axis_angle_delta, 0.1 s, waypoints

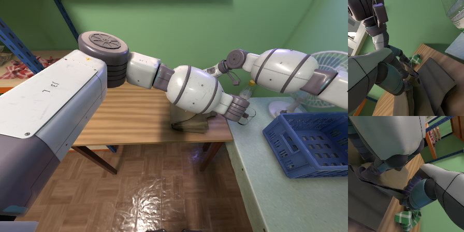R 843 -174 897, 47 1 -88, -2 100 0, 0, tips 25 44 155, 30 65 155, 11 61 155. L 715 -177 892, 40 34 -85, -92 12 -38, 0, tips 22 -44 154, 31 -64 155, 5 -59 153. Base. Head 0 52. Camera 212 0 1385, 62 0 -78, 0 -100 0

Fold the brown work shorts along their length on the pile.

right position: 0.1 -2.0 -1.7; rotation: -0.61 -0.31 -0.73 0.4; thumb: 0.0 4.1 -1.8; index: -0.1 -2.6 -1.2; middle: -0.4 -1.3 -0.7
left position: 0.1 -2.0 -1.6; rotation: 0.98 0.03 -0.22 2.4; gripper: 0.0; thumb: 0.4 -3.8 -1.7; index: -0.3 2.7 -1.3; middle: 0.2 0.9 -0.6
base: 0.0 0.0 0.0
head: -0.8 -0.2
